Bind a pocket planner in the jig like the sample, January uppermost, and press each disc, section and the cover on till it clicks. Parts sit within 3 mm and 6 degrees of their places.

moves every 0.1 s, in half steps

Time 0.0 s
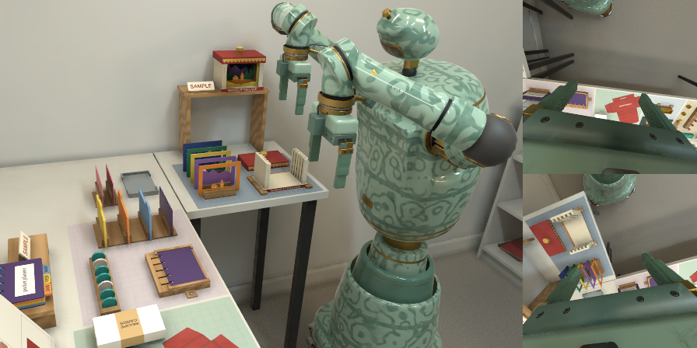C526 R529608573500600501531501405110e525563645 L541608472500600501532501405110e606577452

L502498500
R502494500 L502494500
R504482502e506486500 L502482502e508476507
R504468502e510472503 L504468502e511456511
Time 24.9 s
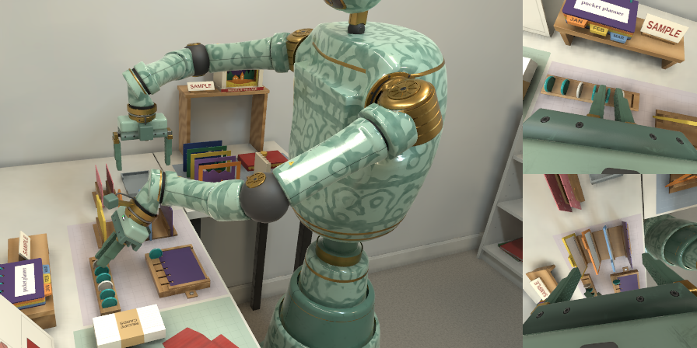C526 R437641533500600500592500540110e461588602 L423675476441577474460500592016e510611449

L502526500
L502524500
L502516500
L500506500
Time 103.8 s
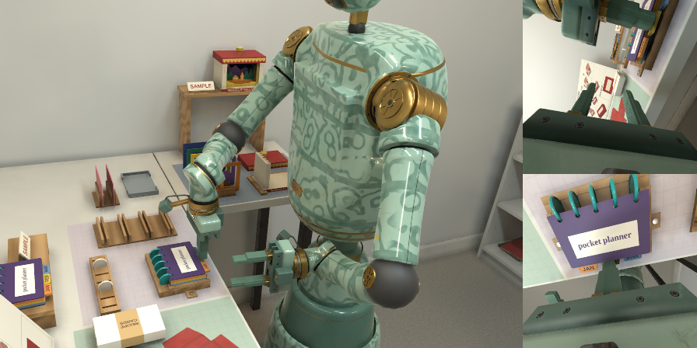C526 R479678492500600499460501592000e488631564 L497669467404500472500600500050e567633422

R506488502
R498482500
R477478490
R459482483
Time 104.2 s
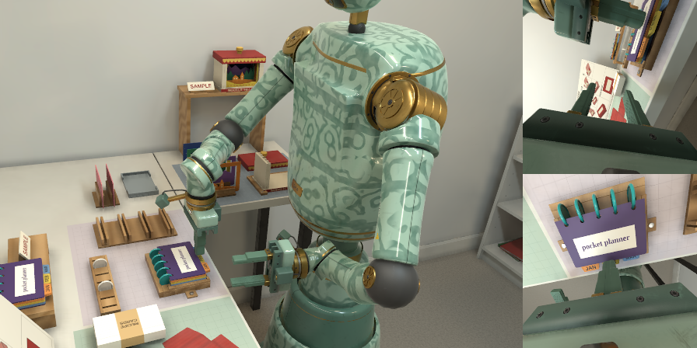C526 R476674491500600499460501592000e487629563 L497669467404500472500600500050e566633422

R453494479
R455508481
R471516488
R486522495
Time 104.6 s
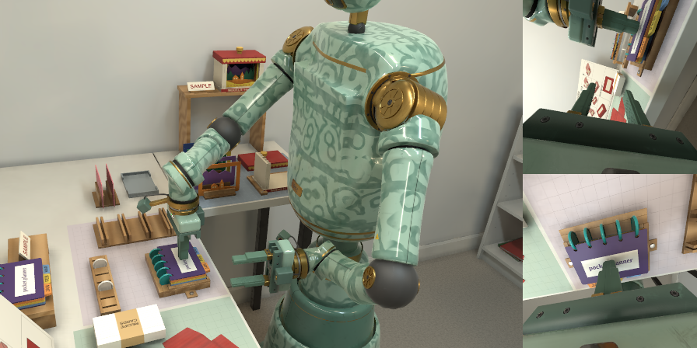C526 R468676488501600499460501592000e485626558 L497669467404500472500600500050e566633422

R496522498
R500520500
R502526500
R502528502
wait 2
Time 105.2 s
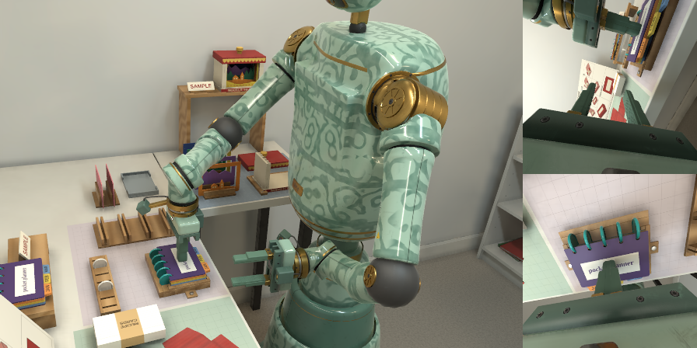C526 R467677487500600499460501592000e485626558 L498669467404500472500600500050e566633422

R502516502
R502504502e506508500
R508502503
R512500505
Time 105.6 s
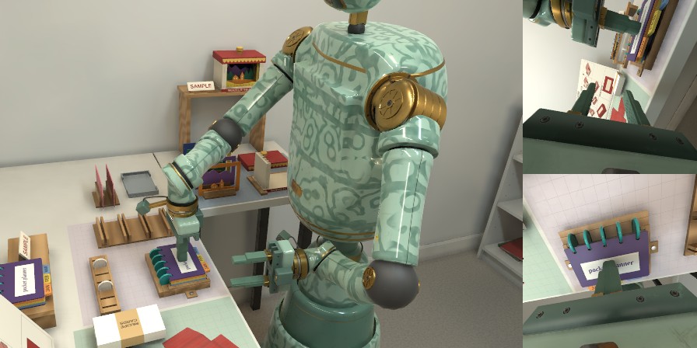C526 R468677487500600499460501592000e486627558 L497669467404500472500600500050e566634422

R512490507
R504474506500500500540
R491454517500500498540
R480440533500500498540
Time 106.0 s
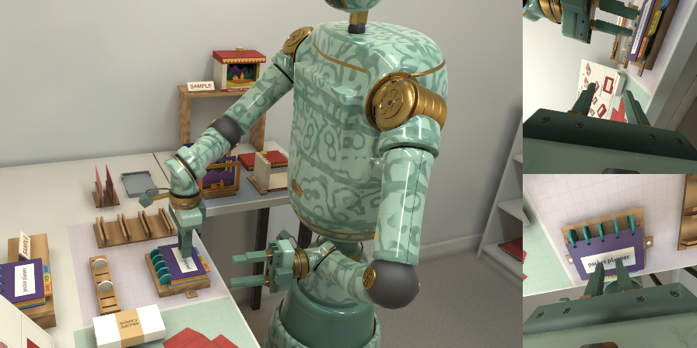C526 R468671490500600499460501592037e484626561 L497669467404500472500600500050e566633422

R471436548500500500514
R466438560
R463438564
R464440562502500500500
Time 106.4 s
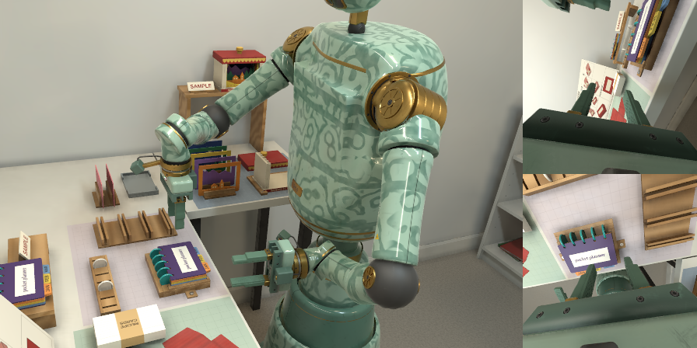C526 R461658502500600499460501592051e476621571 L497669467404500472500600500050e566633422

R473454548
R482470533
R491484517
hold
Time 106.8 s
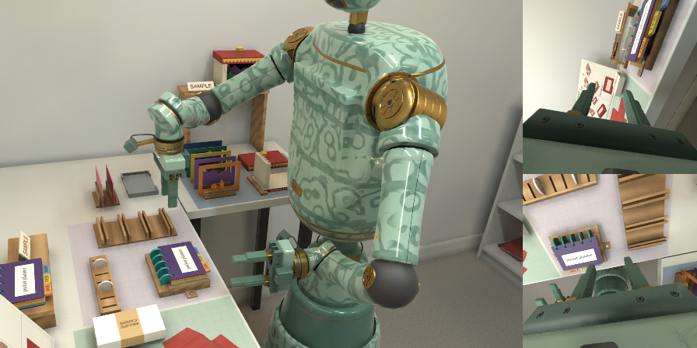C526 R457650510500600499460500592051e471615578 L497669467404500472500600500050e566633422

hold
hold
hold
hold
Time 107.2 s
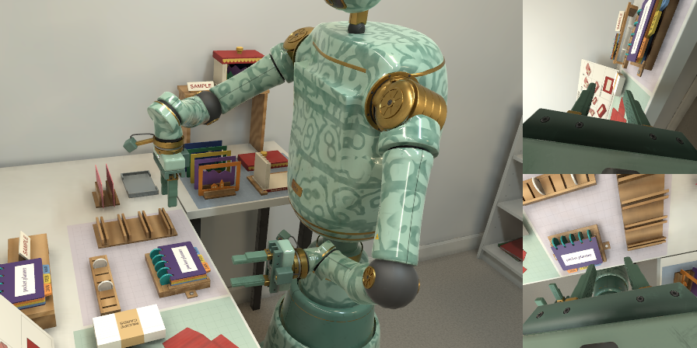C526 R457650510500600500460500592051e471615578 L497669467404500472500600500050e566633422

hold
hold
hold
hold
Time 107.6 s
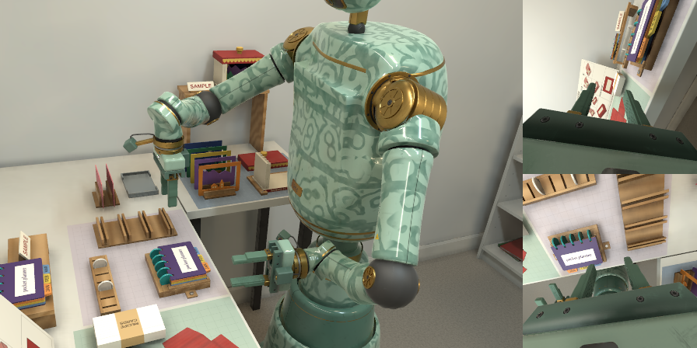C526 R457650510500600500460500592051e471615578 L497669467404500472500600500050e566633422

done
